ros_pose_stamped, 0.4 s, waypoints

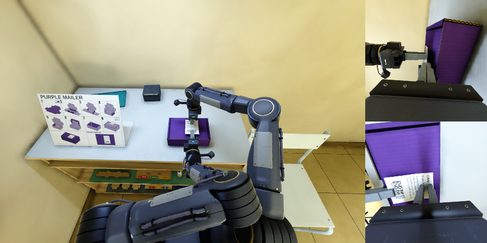R 589 -57 88, 1 0 -100, 100 -1 1, 11. L 499 -54 90, 99 -2 -17, -17 0 -99, 0. Base. Head 0 50. Camera 48 -2 741, 64 0 -77, 0 -100 0
right_pose: {position: {x: 0.5891, y: -0.0569, z: 0.0876}, orientation: {x: 0.711, y: 0.703, z: 0.002, w: 0.003}}
right_gripper: {position: 0.0106}
left_pose: {position: {x: 0.4985, y: -0.0543, z: 0.0895}, orientation: {x: -0.535, y: 0.547, z: -0.460, w: 0.451}}
left_gripper: {position: 0.0000}
base: {forward: 0.0000, left: 0.0000, turn_left: 0.000}
head: {pan: -0.001, tilt: 0.879}

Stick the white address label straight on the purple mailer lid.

right_pose: {position: {x: 0.5890, y: -0.0578, z: 0.0800}, orientation: {x: 0.711, y: 0.703, z: 0.001, w: 0.002}}
right_gripper: {position: 0.0110}
left_pose: {position: {x: 0.4890, y: -0.0544, z: 0.0933}, orientation: {x: -0.535, y: 0.547, z: -0.460, w: 0.450}}
left_gripper: {position: 0.0140}
head: {pan: 0.000, tilt: 0.879}
